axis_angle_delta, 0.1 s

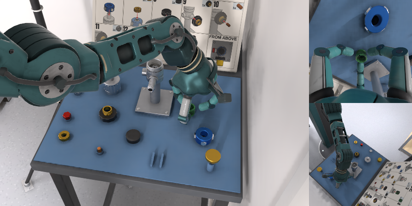R 540 -319 11, 0 0 -100, -36 93 0, 38, tips 0 -27 137, 24 14 137, -23 13 136. Base. Camera 14 -358 613, 65 16 -74, 23 -97 -1

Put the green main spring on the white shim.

position: 0.0 0.0 0.0; rotation: -0.91 -0.40 0.12 0.1; gripper: 3.5; thumb: 0.0 0.3 0.0; index: -0.3 -0.1 0.0; middle: 0.2 -0.1 0.0
base: 0.0 0.0 0.0
